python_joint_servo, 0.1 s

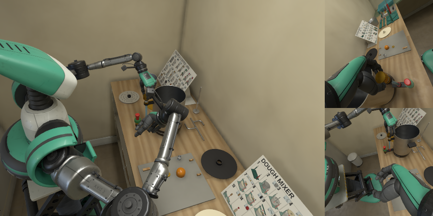R joints 118 72 -99 115 137 -84 14, 307 -170 412, -68 17 -71, 58 72 -38, 29, tips 15 25 124, 24 69 125, 6 69 125, -10 40 66, -21 39 60. L joints 74 45 -58 80 102 -80 -50, 535 167 288, 0 -2 -100, -15 99 -2, 30, tips 15 -22 124, 25 -67 126, 6 -67 125, -10 -43 56, -22 -41 51. Torso joints 324. Base. Camera 34 -704 1034, 45 63 -64, 84 -54 6
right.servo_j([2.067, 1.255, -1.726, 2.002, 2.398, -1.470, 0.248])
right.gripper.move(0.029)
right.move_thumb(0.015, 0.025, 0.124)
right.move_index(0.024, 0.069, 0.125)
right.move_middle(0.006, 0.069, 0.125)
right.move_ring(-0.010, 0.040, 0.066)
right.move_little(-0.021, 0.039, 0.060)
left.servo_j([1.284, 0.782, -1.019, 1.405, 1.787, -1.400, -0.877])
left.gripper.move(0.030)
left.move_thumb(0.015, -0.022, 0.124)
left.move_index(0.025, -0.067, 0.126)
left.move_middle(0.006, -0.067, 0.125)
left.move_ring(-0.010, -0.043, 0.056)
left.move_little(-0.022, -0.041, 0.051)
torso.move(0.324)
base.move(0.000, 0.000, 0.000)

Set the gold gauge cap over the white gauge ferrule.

right.servo_j([2.069, 1.255, -1.725, 2.003, 2.398, -1.471, 0.250])
right.gripper.move(0.030)
right.move_thumb(0.015, 0.024, 0.124)
right.move_index(0.024, 0.068, 0.125)
right.move_middle(0.006, 0.070, 0.125)
left.servo_j([1.279, 0.784, -1.020, 1.408, 1.783, -1.395, -0.880])
left.gripper.move(0.015)
left.move_thumb(0.017, -0.041, 0.120)
left.move_index(0.023, -0.057, 0.123)
left.move_middle(0.006, -0.059, 0.122)
left.move_ring(-0.010, -0.043, 0.055)
left.move_little(-0.021, -0.041, 0.052)
